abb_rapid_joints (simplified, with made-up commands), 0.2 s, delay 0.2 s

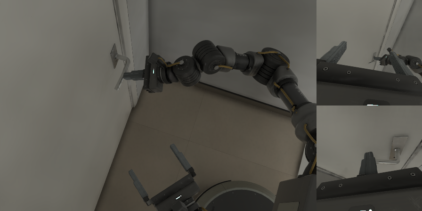R joints 36 46 -20 104 -47 -36 -106, 680 -350 1095, 86 22 -46, 25 -97 0, 0. L joints 120 9 -92 130 -65 -61 -10, 502 -83 1366, 78 -62 -7, -62 -78 -6, 110. Torso joints 828. Camera 471 32 2403, 6 -24 -97, -95 -32 2
T_ROB_R: MoveAbsJ [35.7,46.2,-19.7,103.8,-47.1,-36.4,-105.8], v10, fine, tool0;
T_ROB_R: g_MoveTo 0.0;
T_ROB_L: MoveAbsJ [120.3,8.6,-91.6,130.2,-64.8,-61.3,-10.2], v10, fine, tool0;
T_ROB_L: g_MoveTo 110.0;
Set_torso [827.7];

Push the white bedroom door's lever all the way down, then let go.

T_ROB_R: MoveAbsJ [36.1,45.2,-20.4,101.9,-45.7,-36.3,-107.9], v40, fine, tool0;
T_ROB_L: MoveAbsJ [120.1,8.8,-91.5,130.1,-64.5,-61.3,-10.8], v10, fine, tool0;
